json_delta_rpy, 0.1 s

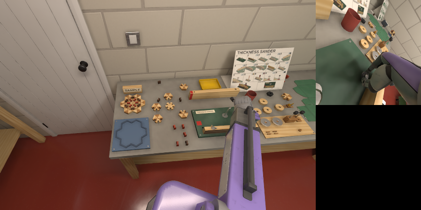R 652 -165 41, -13 -8 -99, 54 -84 0, 0, tips 17 32 122, 16 60 122, 7 33 70, -8 29 64, -17 31 56. Base. Camera 26 196 831, 57 20 -80, 33 -94 0

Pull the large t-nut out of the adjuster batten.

{"arm": {"thumb": {"thumb_x": -0.4, "thumb_y": -1.0, "thumb_z": 0.5}, "index": {"index_x": 0.0, "index_y": 1.0, "index_z": 0.5}, "middle": {"middle_x": 0.0, "middle_y": 0.0, "middle_z": 1.6}, "ring": {"ring_x": -0.7, "ring_y": -0.3, "ring_z": 1.1}, "little": {"little_x": 0.1, "little_y": -0.2, "little_z": 1.1}}}
